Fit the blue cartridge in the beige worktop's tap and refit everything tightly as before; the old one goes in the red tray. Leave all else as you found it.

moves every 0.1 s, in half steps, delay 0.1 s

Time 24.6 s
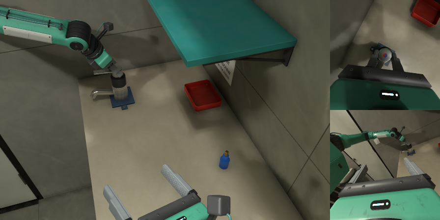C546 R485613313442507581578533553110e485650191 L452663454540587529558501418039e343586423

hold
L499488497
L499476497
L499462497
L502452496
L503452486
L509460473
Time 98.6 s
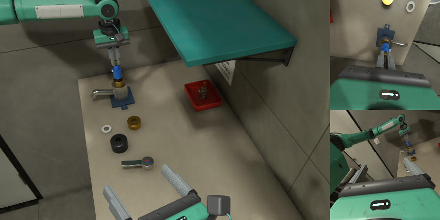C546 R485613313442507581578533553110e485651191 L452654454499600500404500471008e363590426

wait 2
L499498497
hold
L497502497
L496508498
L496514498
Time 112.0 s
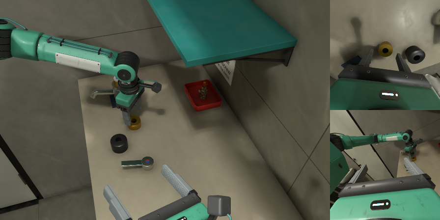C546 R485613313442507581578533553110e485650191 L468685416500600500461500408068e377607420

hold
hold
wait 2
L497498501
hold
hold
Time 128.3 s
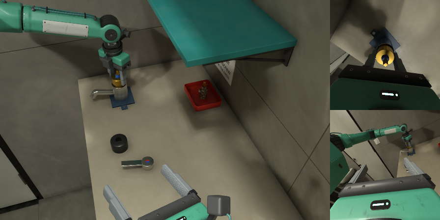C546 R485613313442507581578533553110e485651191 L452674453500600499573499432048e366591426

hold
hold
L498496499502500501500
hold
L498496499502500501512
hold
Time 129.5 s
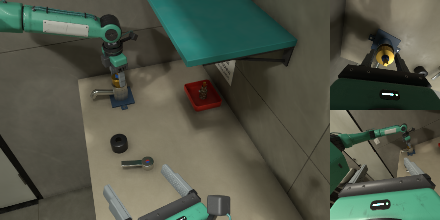C546 R485613313442507581578533553110e485650191 L452674453500600500555500416060e367592425

L499496497502388501500
L500498496500386500500
L499498497501386498500e504504500
L499498497503386499500
L498496499502388501500
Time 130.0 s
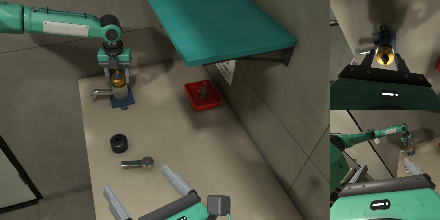C546 R485613313442507581578533553110e485651191 L452674453500600500599500510060e367592425

L499498497500386500500
L499498497500386500500e505504498
L499498497500386500500
L499496497501386498500
L499498497502388501500
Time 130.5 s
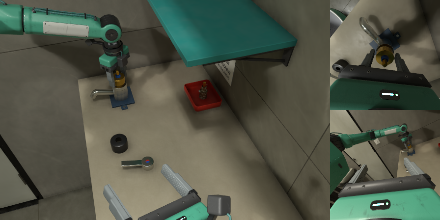C546 R485613313442507581578533553110e485650191 L452674454500600500542500591060e366593425

L499498497502386501500e504500500
L501498498501384498500
L499496497501386498500
L497498497500388500500
L499496497500386500500
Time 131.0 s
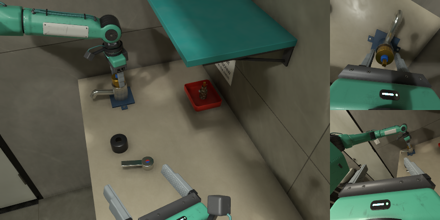C546 R485613313442507581578533553110e485651191 L452674453500600500444500583060e366595425

L499498497500386500500e509506499
L499498497502388501500
L501496498502388501500
L499498497501386498500
L499498497501386498500e503504499
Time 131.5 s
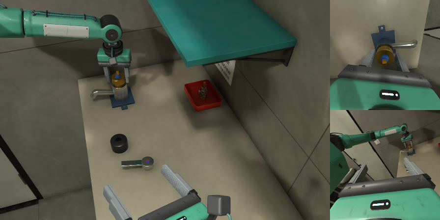C546 R485613313442507581578533553110e485650191 L452674453499600500400499494060e366596424

L497498497500394500500
L499496497502432501500
L499498497502474501500
hold
L499496497501500498460
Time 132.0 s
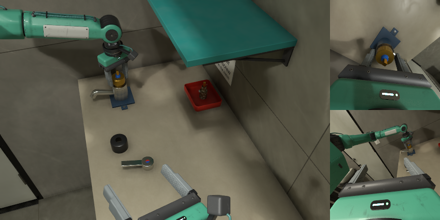C546 R485613313442507581578533553110e485650191 L452674453499600500429500430060e366597424

L499498497501500498460
L499498497500500500460
L499498497500500500490
L499498497500508500490
L499498497500546500490
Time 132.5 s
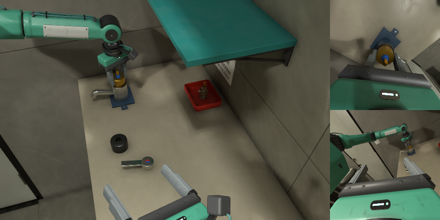C546 R485613313442507581578533553110e485650191 L452674454500600500429500430048e366597424

L499498497499588502500
L499498497499610502500e508494501
L497498497499614502500
L497498497499614502500
L497498497499614502500
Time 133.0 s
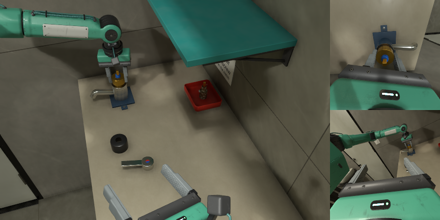C546 R485613313442507581578533553110e485650191 L452674454501600500400501505048e366596424

L497498497499614502500e512494503
L497498497499614502500
L497498497498614504500
L497498497498614504500
L497498497501614503500e512494503
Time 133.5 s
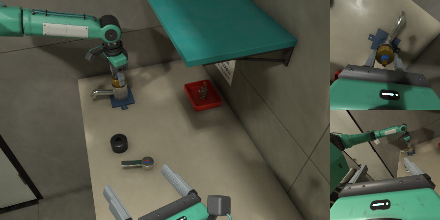C546 R485613313442507581578533553110e485650191 L452674453501600500454501589048e366595425

L497498497501614503500
L496498498501614503500
L496498498501614503500
L496498498501614503500e510494502
L496498498501612503500
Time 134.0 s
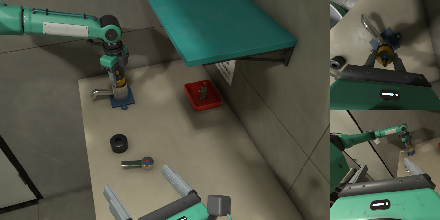C546 R485613313442507581578533553110e485650191 L452674453501600499552500585048e366594425

L496498498501614503500
L496498498502616501500
L498498499502616501500e508494501
L498498499502614501500
L498498499502614501500
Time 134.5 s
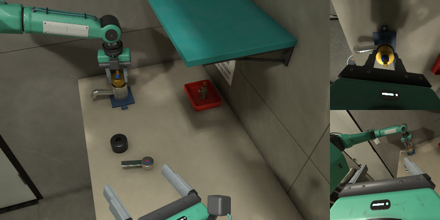C546 R485613313442507581578533553110e485651191 L452674453500600499600500498048e366592425

L498498499502614501500
L498498499502614501500
L498498499500608500500e508494501
L498498499500568500500
L498498499500526500500
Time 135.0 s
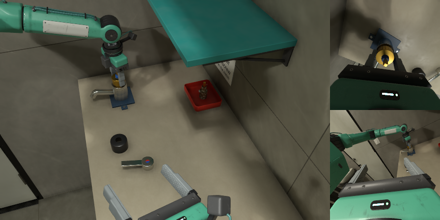C546 R485613313442507581578533553110e485650191 L452674453500600500554500416048e367592425

hold
hold
L498498499502498501512
hold
hold
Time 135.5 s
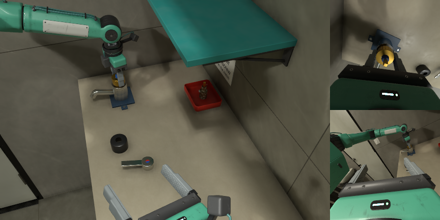C546 R485613313442507581578533553110e485650191 L452674453500600500550500413048e367591426

L500496496500500500500
L500496496500494500500
L499496497500454500500
L499498497500412500500
L501498498500392500500
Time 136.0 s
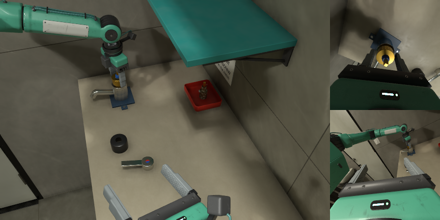C546 R485613313442507581578533553110e485650191 L451674453500600500568500427060e367591426

L501498498502388501500e507504499
L499498497502386501500
L499496497503388499500
L499498497501386498500e502500501
L499496497500386500500
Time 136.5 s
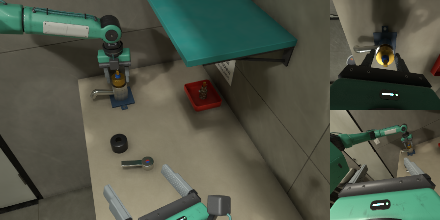C546 R485613313442507581578533553110e485650191 L452674453500600500598500520060e367593425

L499496497500386500500
L499498497502388501500
L499498497502386501500
L499498497500386500500
L499498497501384498500e504502500
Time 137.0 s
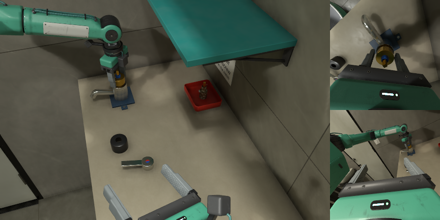C546 R485613313442507581578533553110e485651191 L452674453500600500533500594060e366594425

L499498497501386498500
L501496498502386501500
L499498497500386500500
L499496497501386498500
L499496497500386500500e503500499
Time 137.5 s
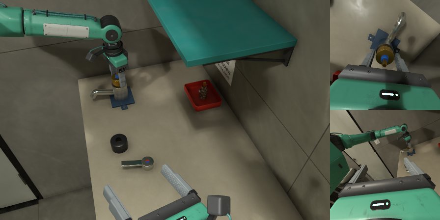C546 R485613313442507581578533553110e485651191 L452674454500600500436500576060e366595425

L499498497500386500500
L501498498502386501500
L499498497502386501500
L499498497501386498500
L499496497501388498500e503504499
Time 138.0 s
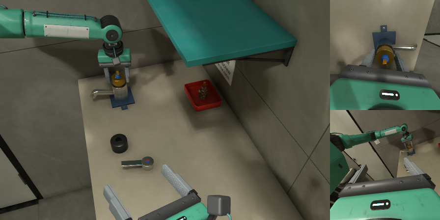C546 R485613313442507581578533553110e485651191 L452674453499600500401499484060e366597424

L497498497500394500500
L499496497502432501500
L499498497502472501500
hold
L499498497500500500460
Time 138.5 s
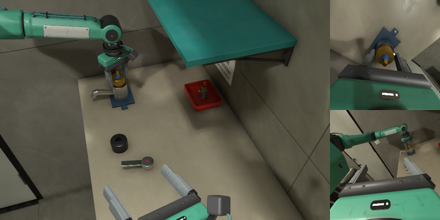C546 R485613313442507581578533553110e485651191 L452674453499600500429500429060e366598424

L499498497500502500460
L499498497500502500460
L499498497500500500490
L499498497500508500490
L499498497500546500490
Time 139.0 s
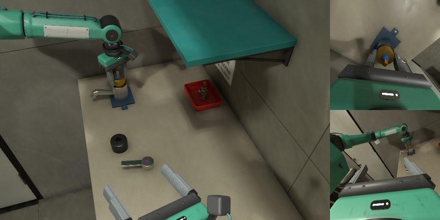C546 R485613313442507581578533553110e485651191 L452674454500600500429500430048e366598424

L499498497498588499500
L499498497498608499500e506492502
L499498497498614499500
L497498497500616500500
L497498497499614502500
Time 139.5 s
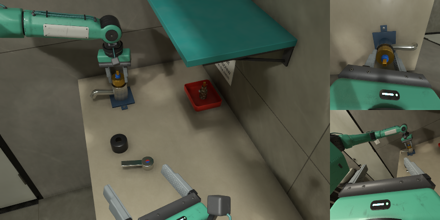C546 R485613313442507581578533553110e485650191 L452674454500600500400500506048e366596424

L497498497499612502500e508494501
L497498497499612502500
L497498497499614502500
L497498497499614502500
L497498497499614502500e510494502
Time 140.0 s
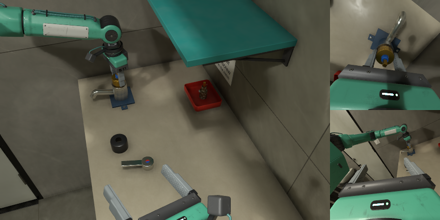C546 R485613313442507581578533553110e485650191 L452675453501600500454500589048e366595425

L497498497499614502500
L496498498499614502500
L496498498499614502500
L496498498501614503500e510494502
L496498498501614503500
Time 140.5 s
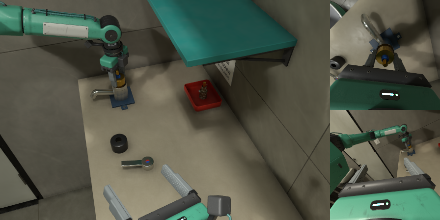C546 R485613313442507581578533553110e485650191 L452675453501600500552500585048e366594425

L496498498501614503500
L496498498499616502500
L499498497499618502500
L497498497499618502500e510492502
L497498497499620502500
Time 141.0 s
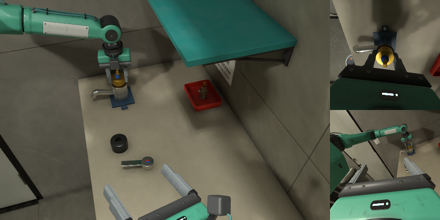C546 R485613313442507581578533553110e485650191 L452675453501600500600499501049e366593425

L498496499499618502500
L498498499499618502500
L498498499500612500500
L497498497500574500500
hold
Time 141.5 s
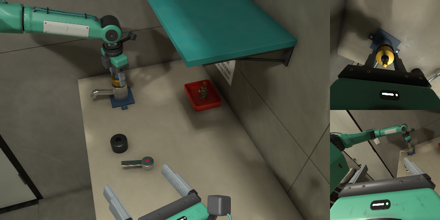C546 R485613313442507581578533553110e485650191 L452675453500600499561499421049e367592425

hold
L498496499502506501500
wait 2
L498496499502516501500
L498496499502524501500
hold
L499498497500512500500
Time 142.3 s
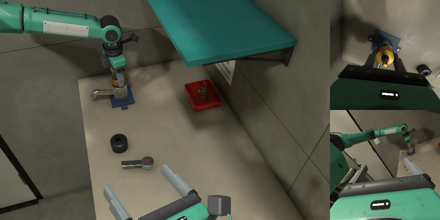C546 R485613313442507581578533553110e485650191 L452675453500600500547500412048e367592425

hold
hold
L498498499500506500520
Le510496502
hold
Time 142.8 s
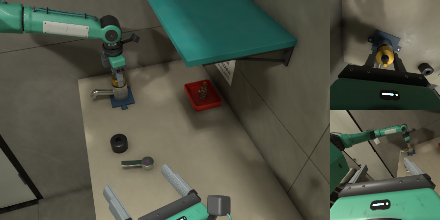C546 R485613313442507581578533553110e485650191 L452675453500600500544500410055e367592425

hold
L500494496
L500484496
L499472497
L499458497
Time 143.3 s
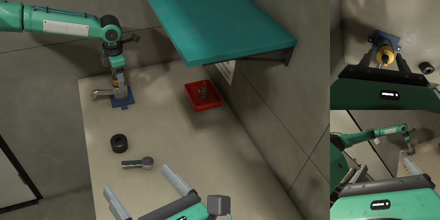C546 R485613313442507581578533553110e485650191 L452674453500600500542500409068e367591426

L499446497
L499436497
L500434496500500500512
L500442485503498499500
L498454469503498497500
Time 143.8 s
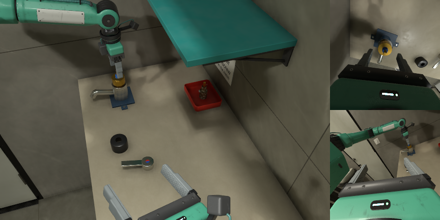C546 R485613313442507581578533553110e485650191 L452660453500600500542500409080e364586427

L496470442506496492500
L494486420510494487500
L494506403512494481500e456492497
L496520394513492479500e463500496
L496528393511492479500
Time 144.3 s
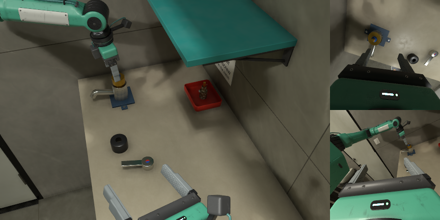C546 R485613313442507581578533553110e485650191 L451655437509599507546502411080e354583426

L496534393511492479500
L498538400511492479500
L499542398511492479500
L500546400511492479500
L501550403511492479500
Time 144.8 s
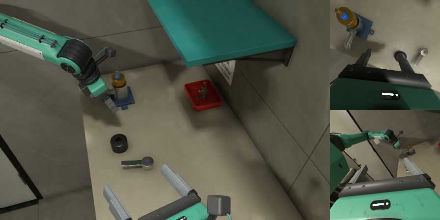C546 R485613313442507581578533553110e485651191 L451663413525595518552502415080e349588425

L504552415510494480500
L505550429509496482500
L508548449505496489500
L510540471502498494500
L507524488
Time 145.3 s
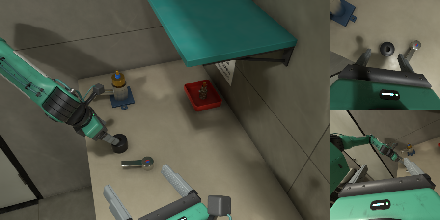C546 R485613313442507581578533553110e485651191 L452678390540587528558500418080e355602422

hold
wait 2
L498498499
hold
L497500501
hold
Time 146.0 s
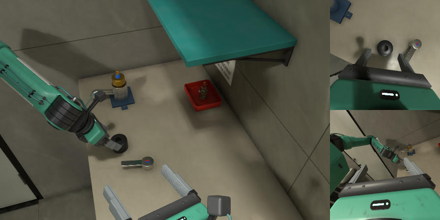C546 R485613313442507581578533553110e485651191 L453681389540587529558500418080e357604421

hold
hold
L507516505
L515534511
L519542512
L519538512
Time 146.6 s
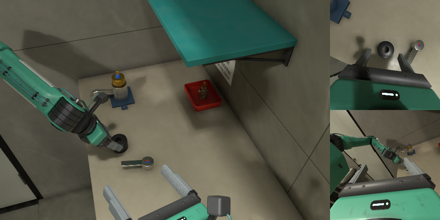C546 R485613313442507581578533553110e485651191 L454685391540587529558500418080e358606421

L513532510
L508522506
L504510502
hold
hold
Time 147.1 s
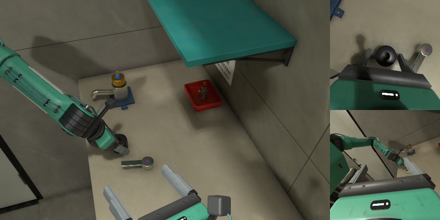C546 R485613313442507581578533553110e485651191 L458692393540587529558500418080e361609420

L500498500501500498460
L500498500501500498460
L498498499500500500460
L499498497500500500460
L499498497500500500490
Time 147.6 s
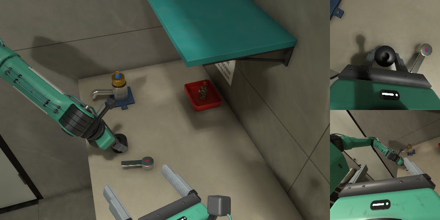C546 R485613313442507581578533553110e485651191 L458692393541587529558500418055e361609420

L499498497500500500490
L498498499500500500490
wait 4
L499486497
L498472499
L499454508501498498500e496474509
L496440520503494499500
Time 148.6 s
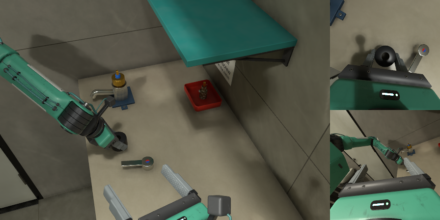C546 R485613313442507581578533553110e485651191 L458690393541587529558500418055e361608420

L494428541505490498500
L492424562506486496500
L493426575507484494500
L492430583509482493500
L490438587510482491500
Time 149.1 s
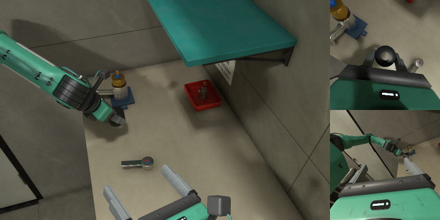C546 R485613313442507581578533553110e485651191 L457671408540584538567502425055e354598423

L490442589510484491500
L490446593507484492500
L489448595507484492500
L490454593508484490500
L490460593510484491500
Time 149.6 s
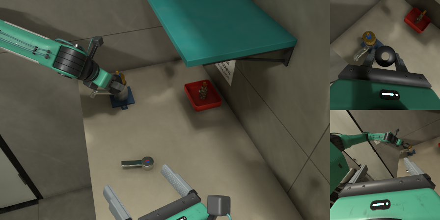C546 R485613313442507581578533553110e485651191 L454657432539577550577501436055e345589423

L490470587507486492500
L491482574507490494500
L493500553504494495500
L495516534503498497500
L498532516
